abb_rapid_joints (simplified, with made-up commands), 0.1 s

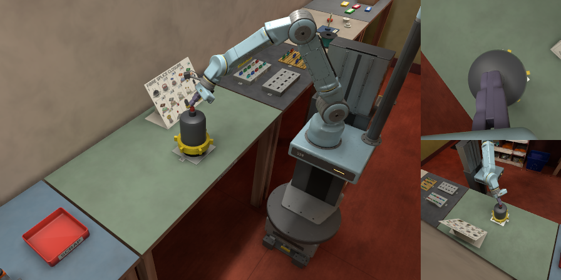R joints 51 24 -6 103 48 27 102, 444 -462 264, 57 -34 -75, -51 -86 0, 0. Torso joints 517. Camera 1303 264 1040, -61 -45 -66, -60 80 0
MoveAbsJ [51.1,24.4,-5.8,103.0,47.8,26.7,102.5], v10, fine, tool0;
g_MoveTo 0.0;
Set_torso [517.4];

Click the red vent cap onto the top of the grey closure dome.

MoveAbsJ [51.3,24.6,-5.6,103.0,48.2,26.5,102.2], v10, fine, tool0;
g_MoveTo 0.3;
